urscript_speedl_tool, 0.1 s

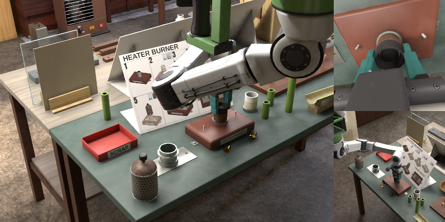R 173 806 1362, 0 100 0, 80 0 60, 50. Base. Camera 911, -1 51 86, 100 3 0

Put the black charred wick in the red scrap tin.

speedl(in_tool([0.001, 0.001, -0.112, 0.00, 0.00, 0.00]), a=5)
rq_move(142)
set_base([0.000, 0.000, 0.00])
